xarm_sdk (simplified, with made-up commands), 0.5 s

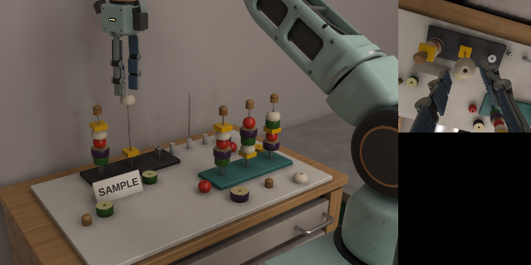R 691 80 236, 3 2 -100, 56 -83 0, 47. Base. Camera -242 476 517, 78 -50 -37, -54 -84 0
arm.set_servo_cartesian([691.4, 80.2, 235.7, 179.9, -1.8, 33.8])
arm.set_gripper_position(288)
base.move(0.0, 0.0, 0.0)

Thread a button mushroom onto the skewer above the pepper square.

arm.set_servo_cartesian([692.0, 80.3, 236.4, 179.9, -1.4, 33.8])
arm.set_gripper_position(60)
base.move(-0.2, -0.2, 0.0)
